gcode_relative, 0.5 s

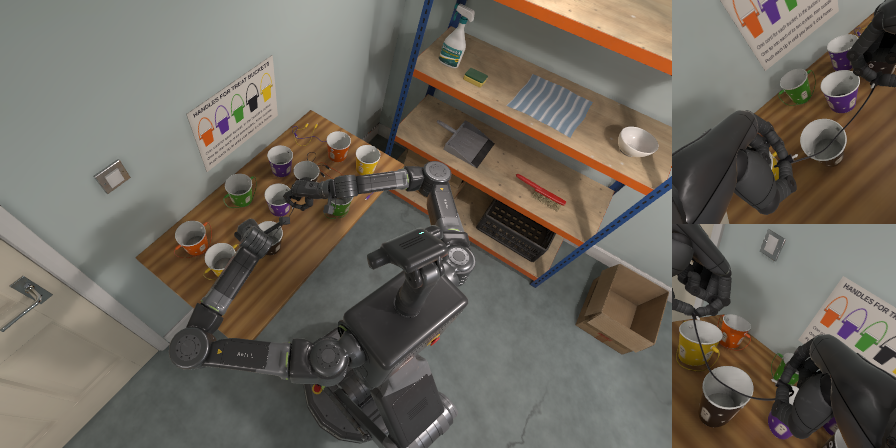R 534 -8 1035, 21 35 -91, 78 50 37, 0, tips 18 36 106, 19 54 108, 6 45 63, -11 43 56, -22 42 51. L 486 154 1033, 0 -19 -98, -100 0 0, 0, tips 18 -36 107, 19 -54 109, 6 -45 63, -10 -43 56, -22 -42 51. Base. Camera -107 375 2143, 38 -36 -85, -60 -80 7

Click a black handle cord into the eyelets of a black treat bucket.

G4 P0
